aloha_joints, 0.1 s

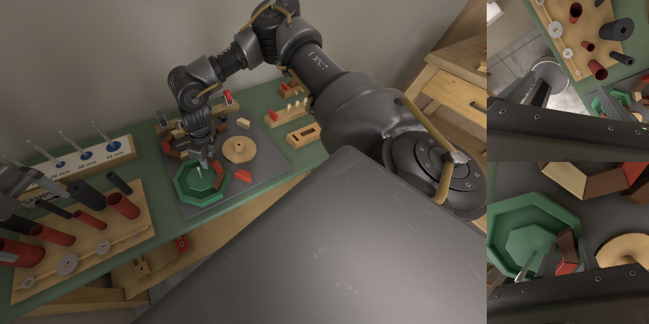R joints 96 26 -115 106 -68 0 -45, 490 -199 916, -1 -1 -100, 55 -84 0, 36. L joints 125 26 -112 123 -68 23 -138, 440 180 1110, 0 0 -100, 61 -80 0, 110. Torso joints 780. Camera 106 -46 1465, 45 -37 -82, -64 -77 0
[2.183, 0.457, -1.963, 2.144, -1.188, 0.399, -2.405, 1.00, 1.683, 0.457, -2.004, 1.856, -1.182, -0.002, -0.777, 0.33, 0.780]

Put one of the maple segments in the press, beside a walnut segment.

[2.184, 0.457, -1.963, 2.145, -1.188, 0.399, -2.404, 1.00, 1.703, 0.463, -1.995, 1.874, -1.196, 0.014, -0.766, 0.33, 0.780]
